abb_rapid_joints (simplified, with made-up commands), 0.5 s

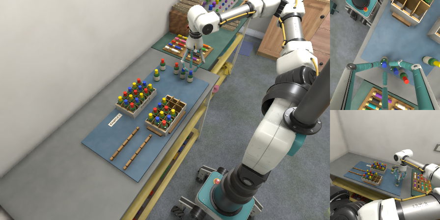R joints 129 60 -122 122 103 -80 51, 515 -292 932, 0 1 -100, 100 9 0, 30, tips 0 -21 199, 18 10 199, -18 11 200. Torso joints 286. Base. Camera 106 448 1666, 38 -47 -80, -78 -62 0
MoveAbsJ [129.4,60.3,-122.5,122.0,102.8,-79.9,50.7], v10, fine, tool0;
g_MoveTo 29.5;
Set_thumb [0.0,-21.3,199.2];
Set_index [18.4,10.4,199.4];
Set_middle [-18.3,10.6,199.7];
Set_torso [286.1];
Set_base [0.0,0.0,0.0];

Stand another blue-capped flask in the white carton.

MoveAbsJ [127.6,60.6,-122.7,122.4,100.8,-79.0,51.2], v20, fine, tool0;
g_MoveTo 20.2;
Set_thumb [0.0,-17.3,199.2];
Set_index [14.4,8.4,199.4];
Set_middle [-13.3,7.6,199.7];
Set_base [0.0,-0.2,0.0];
